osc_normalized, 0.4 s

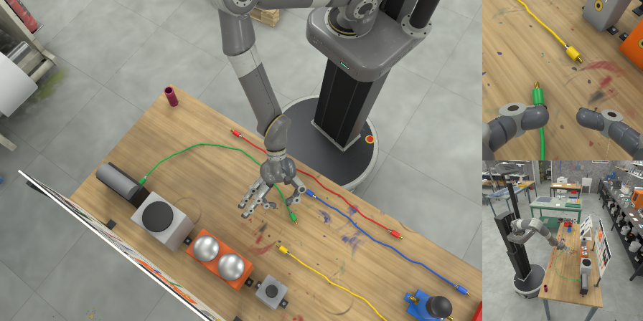R 559 236 65, 40 56 -73, 87 -48 10, 29, tips 0 -27 158, 30 125 157, 0 25 160, -30 125 157. Base. Camera 824 460 1297, -21 -32 -92, -75 66 -7

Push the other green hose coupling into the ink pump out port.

[-0.084, 0.115, -0.019, -0.024, -0.006, 0.079, 0.61, 0.000, 0.000, 0.000, 0.000, 0.000, 0.000, 0.000, 0.000, 0.000, 0.000, 0.000, 0.000, 0.000, 0.000, 0.000]
